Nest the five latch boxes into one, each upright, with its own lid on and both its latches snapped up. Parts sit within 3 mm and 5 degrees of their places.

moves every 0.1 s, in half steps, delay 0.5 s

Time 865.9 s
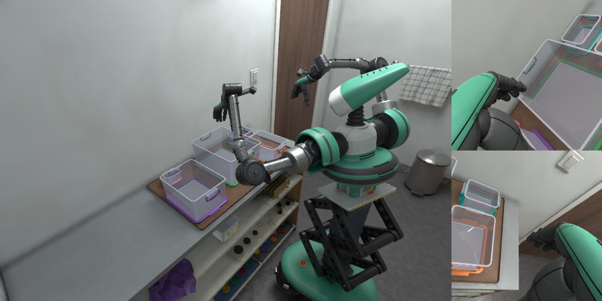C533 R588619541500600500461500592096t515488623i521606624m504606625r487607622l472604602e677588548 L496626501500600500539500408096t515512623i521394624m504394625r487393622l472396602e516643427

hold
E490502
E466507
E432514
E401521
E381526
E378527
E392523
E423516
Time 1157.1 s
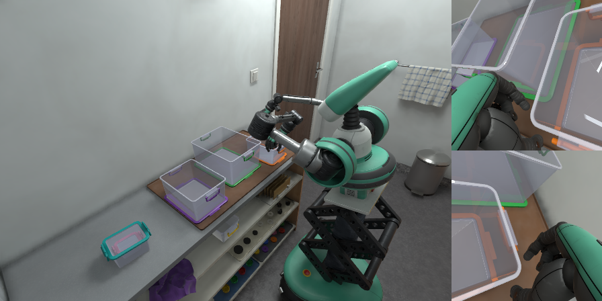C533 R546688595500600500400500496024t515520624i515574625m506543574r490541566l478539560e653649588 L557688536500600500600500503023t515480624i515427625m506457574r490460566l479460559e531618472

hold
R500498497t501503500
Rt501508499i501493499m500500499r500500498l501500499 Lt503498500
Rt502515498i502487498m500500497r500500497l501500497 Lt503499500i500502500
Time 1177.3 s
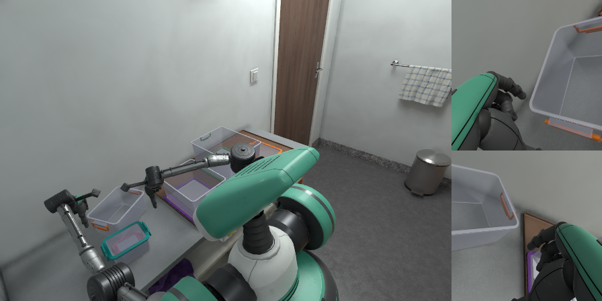C533 R411680438493600504455494589058t515497625i515597626m506543574r490540566l479539560e509632436 L348678419497600506543507410058t515502625i515403625m506456574r491460566l479461560e414657338

R498506466494492503500 L507512473503486489500
R496506470497492503500 L519512462502488490500
R497504475497492503500 L529510458502488493500
R499504476496492501500 L533506459503490492500
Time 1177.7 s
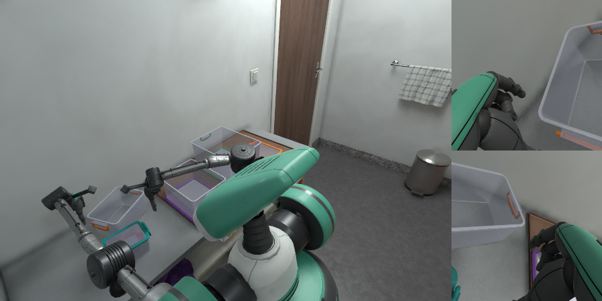C533 R410681435492600502452494588060t514496625i515597626m506543574r490540566l479539560e509633436 L344679423498600506545507411059t515504625i515403625m506456574r491460566l479461560e417642343

R498506472496492501500 L546508447502490490500
R496508465494490503500 L562510429500490489500
R495508463494490503500e499500499 L573512417500492492500
R496506467494492503500 L577508419500496494500
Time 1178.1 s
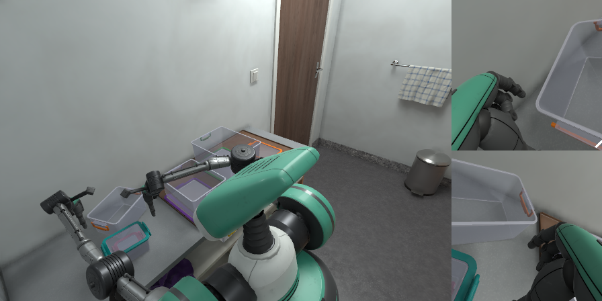C533 R409683428490600499447496585060t514496625i515597626m506543574r490540566l479539560e509634436 L346682417504600508554504416059t515504625i515403625m506456574r491460566l479461560e413661335

R498504472497492503500 L572506427500498494500
R500506477497494503500 L563504439
R499504484497496500500 L546504455499500496500
R499502490497498500500 L531502469
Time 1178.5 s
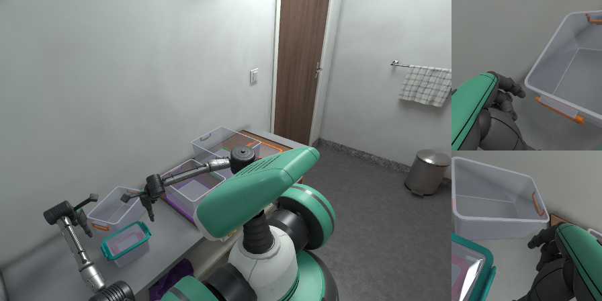C533 R409684421489599494442498581060t514496625i515597626m506543574r490540566l479539560e509635436 L357684404509599510561502421059t515504625i515403625m506456574r491460566l479461560e415680321

L516500485499500499500
hold
R500500500 L501498499
hold
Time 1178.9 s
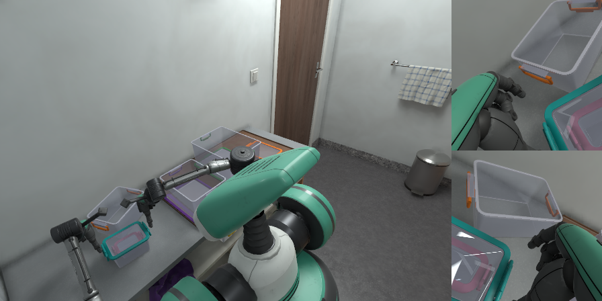C533 R408685416488599491438499578060t514496625i515597626m506543574r490540566l479539560e509636436 L371685390511599511563501422059t515504625i515403625m506456574r491460566l479461560e418690309

hold
hold
R500506497500498500500 L499506501500498500500
R500514494500496500500 L499514501
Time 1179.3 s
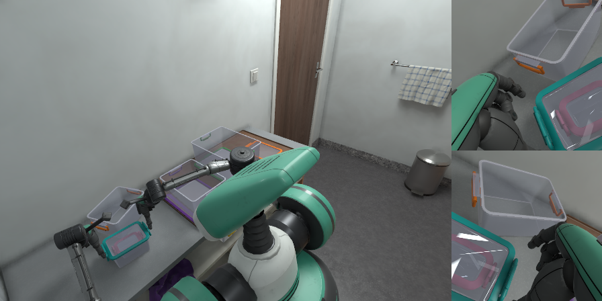C533 R408686415488599490437500578060t514496625i515597626m506543574r490540566l479539560e509636436 L374686387512599510563500422059t515504625i515403625m506456574r491460566l479461560e419691308

R500526494 L500526503500498497500e510514502
R500532497 L501532501e513518499
R497532497 L503532503500500500500
R496526496 L503524503
R496516496 L506514503
R496506496 L506506503
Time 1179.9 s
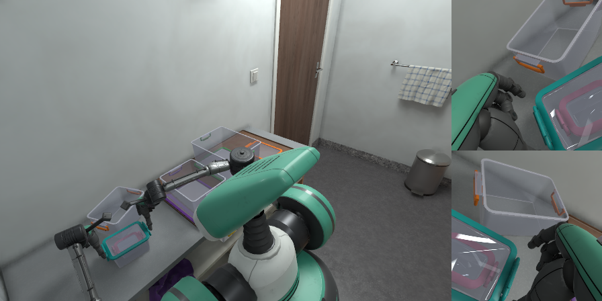C533 R408688414488599490436500577060t514496625i515597626m506543574r490540566l479539560e508638436 L374688387512599510564500423059t515504625i515403625m506456574r491460566l479461560e420692308

hold
R500500500
Rt500505501i500495501
R500500500t501513502i501486502m500500497r500500497l500500498
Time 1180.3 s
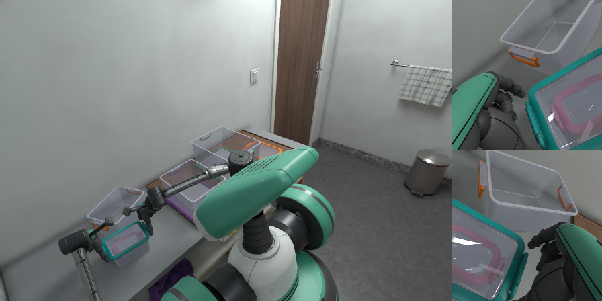C533 R407694413488599490436500577060t514496625i515597626m506543574r490540566l479539560e507640436 L374694388512599510564500423059t515504625i515403625m506456574r491460566l479461560e422695307

Rt501520502i501480502l501500497 Lt500499500i500504500
Rt501516501i501484501m501500497 Lt501493500i500509500
Rt501510500i500490500m501500497r500500497l501501497 Lt501489500i500513500
Ri501491500m500500497 Lt501489500i500506500
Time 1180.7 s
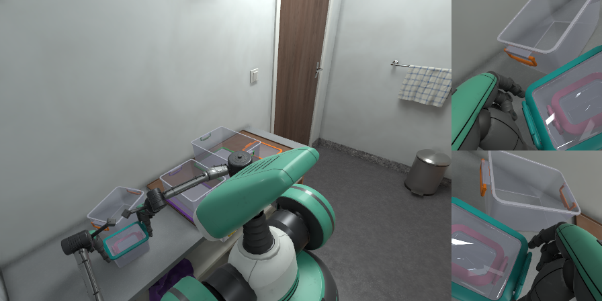C533 R407695413488599490436500577059t514496625i515597626m506543574r490540566l479539560e507641435 L375694388512599510564500423059t515504625i515403625m506456574r491460566l479461560e422695307

Rt502508500m500500497r500500497l500500498 Lt501490500i500507500
Rt502509500m500500497r499500497l500500498 Lt502498501i501505501
Rm500500497l500500498 Lt502493501i501511501m500500498r500500498l500500498
Rt501509500m500500497r500501497l500501498 Lt503487500i502516500m500500497r500500497
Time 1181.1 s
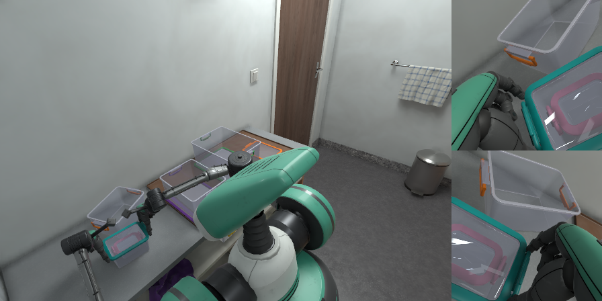C533 R407695413488599490436500577046t514505626i515588627m507544570r491540563l479539557e507641435 L375694388512599510564500423053t514500624i515409625m506456574r491460566l479461560e422695307

Rm500500497l500501498 Li502516499m500500497l501500497
R499494499m500501498r500501498 L504496501t503486500m500500497r499500497
R499490499 L504490501t502484500i502515499m500500497r499500497l501499498
R500480497m500501499r499501499l500501499 L501482501t502483500i502515499m500500497l500500498
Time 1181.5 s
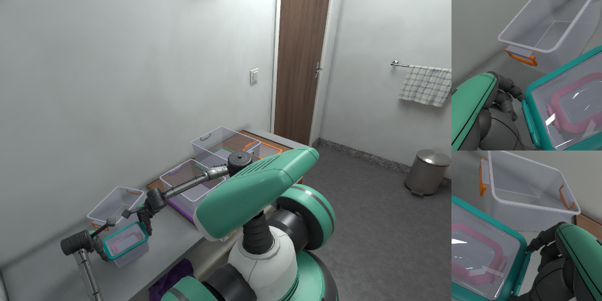C533 R407695413488599490436500577046t514505626i515588627m506544566r490540559l479540554e507641435 L374694388512599510564500423048t513497625i514412625m506456574r491460565l479461559e422695307

R500472497e501482499 L501474501m500500497r500500497l500500498
R500462497 L503462500
R499452499 L503452500t502484500m500500497r500499497l500499498
R499440499 L501442501
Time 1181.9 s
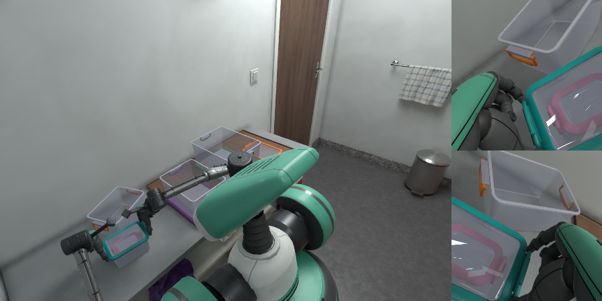C533 R407694413488599490436500577047t513505625i515588627m506544563r490541557l479541552e507640435 L374694388512599510564500423047t513497624i514414625m506456570r490460562l479460556e422695307

R499428499 L503430503m500500497r500499498l500499498
R500418497e502460493 L503418503
R500412497 L501414501
R500418497 L503420500m500499498r500499499l500499498
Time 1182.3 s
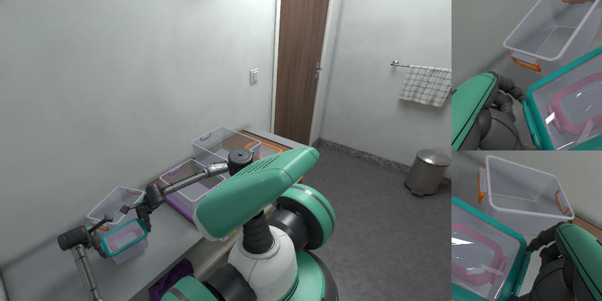C533 R407687413488599490436500577047t514505625i515588627m506545563r490542556l478542551e507637435 L374687388512599510564500423046t513497624i515414625m506456567r490460559l479460554e420692309

R500430497500498500500 L503432500
R500448497 L501450501
R500464497 L501466501
R500482497 L501482501
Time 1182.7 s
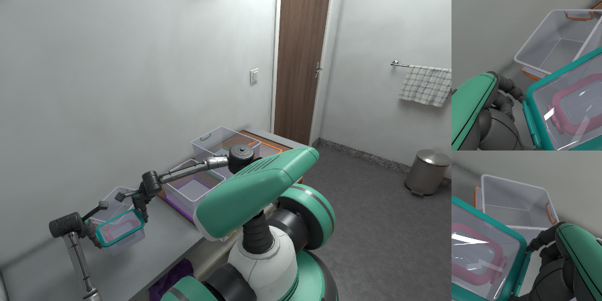C533 R407671413488599490436500577047t514505625i515588627m506545563r490542556l478542551e508630434 L374671388512599510564500423046t513497624i515415625m506456564r490459557l478459552e415684314

hold
hold
hold
B502499500
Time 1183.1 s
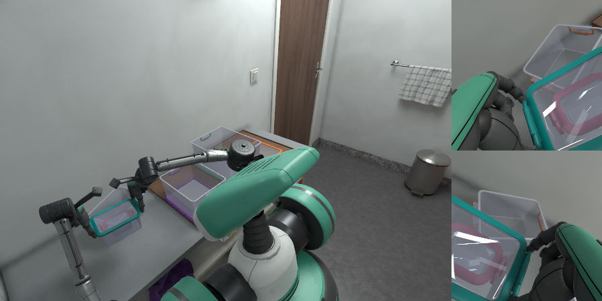C533 R407661413488599490436500577047t514505625i515588627m506545563r490542556l478542551e507626433 L374660388512599510564500423047t513497624i515415625m506455562r490458556l478458551e412677318

B507497500
L503498503 B514495500
Lt504484500i501515499r500499499 B521492500
B527490500
B531489500
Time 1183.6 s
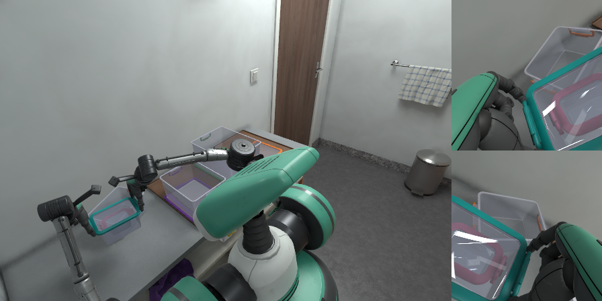C533 R407660413488599490436500577047t515505625i515588627m506545563r490542556l478542551e507625433 L374659388512599510564500423047t513497624i515415625m506455562r490458556l478458551e412676318

B533488499
B532488499
B530488500
R500496497 B526490500
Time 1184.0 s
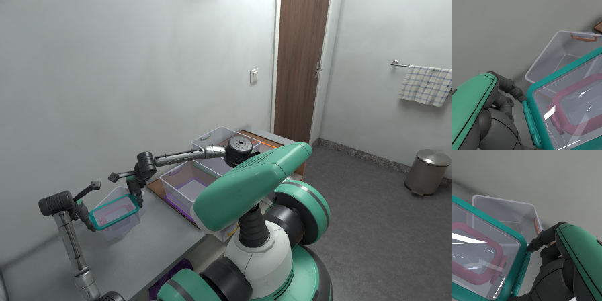C533 R403660421488599490436500577047t514505625i515588627m506545563r490542556l478542551e504625441 L371659396512599510564500423047t513497624i515415625m506455562r490457556l478458550e408676326

B522492500
B515495500
B507497500
hold
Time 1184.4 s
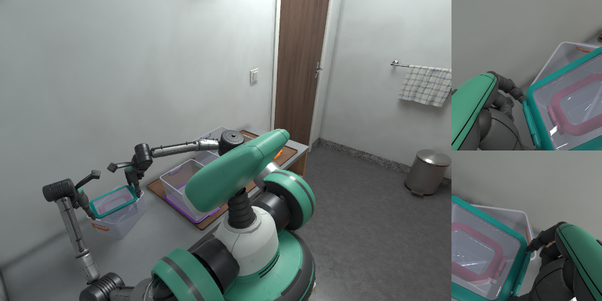C533 R397660435488599490436500577047t514505625i515588627m506545563r490542556l478542551e498625454 L364660410512599510564500423047t513497624i515415625m506455562r490457556l478458550e402676340

hold
hold
Rt500509500i501490500r500501499
hold
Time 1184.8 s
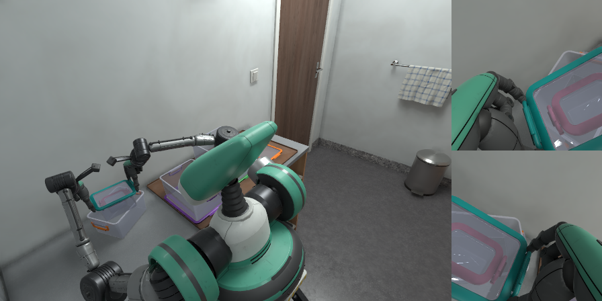C533 R393660442489599490436501577047t514505625i515588627m506545563r490542556l478542551e495625460 L361660417512599510564499423047t513497624i515415625m506455562r490457556l478458550e399676346

hold
hold
R496498504500496500500 L500498500500496500500
R487502513500492500500 L500502503500490500500
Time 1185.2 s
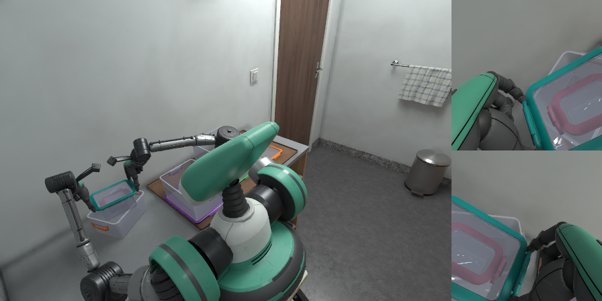C533 R394660441488599490436500577047t514505625i515588627m506545563r490542556l478542551e495625460 L362659416512599510564500423047t513497624i515415625m506455562r490457556l478458550e399676346

R479504524499484501500 L500504508500484500500
R471506534499476501500 L498506513500476500500
R466506545501468501500t502510500i502489500 L498506518500470500500
R460508550501464501500 L500508520500466500500
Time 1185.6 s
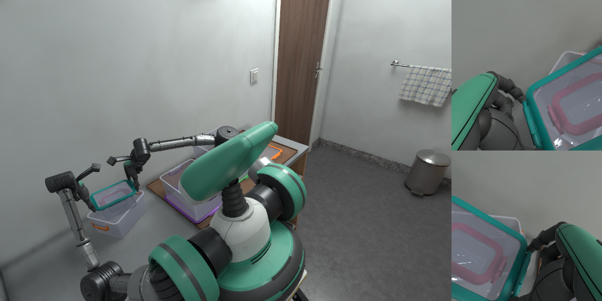C533 R394660441489599490435500576046t514505625i514588627m506545563r490543556l478542551e495626460 L362659416512599510565500424047t514497624i515415625m506455562r490457556l478458550e399676346

R457508550500462503500 L500508523500462500500
R454508548499462501500 L500510523499462501500
R459506541499466501500t500511500i501488500 L501508521499466501500
R464506532500472503500 L501506518501472501500
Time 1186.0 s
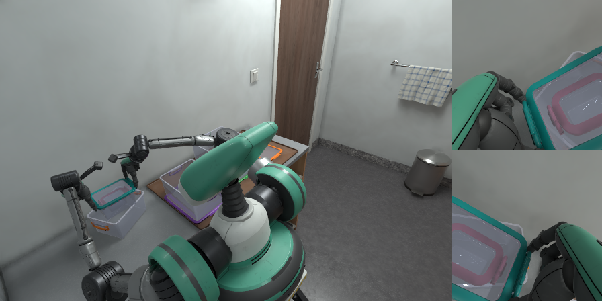C533 R388661449490599488424500565046t513505625i514588626m506545563r490543556l478542551e494629461 L361661418511599512576500435047t514497624i515415625m506455562r490457556l478458550e400677347

R474504522501480501500 L503504514501480501500
R484502513501486501500 L503502511500486500500
R493500504
hold
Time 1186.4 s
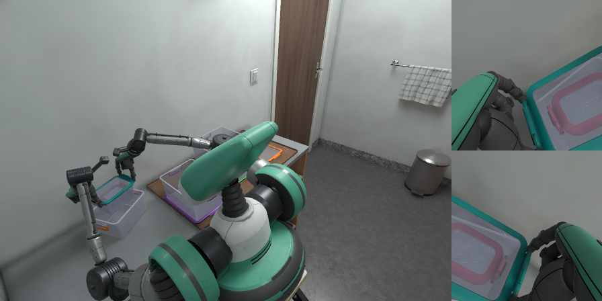C533 R379663459494599485410501543046t514505625i515588626m506545563r490543556l478542551e488634456 L360663423507599514590500457047t513497624i515415625m506455562r490457556l478458550e401677351

R500498497500498500500
hold
hold
R499504496500496500500t500510500i502489500 L501508499500496500500t503485500i501514499
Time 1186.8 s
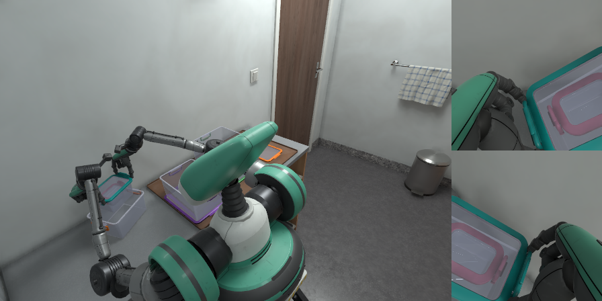C533 R375664463495599485406500534046t513505625i514588626m506545563r490543556l478542551e483635451 L360664425505599515594500467047t513497624i515415625m506455562r490457556l478458550e402677353

R496514496t500508500i502491500 L503518497t503486500i500512499
R496532496500494500500t500507500i502492500 L503534497500496500500t503487501i500511500
R496546496 L501548499500496500500t503488500i501510500
R499556499e508524511 L500558500
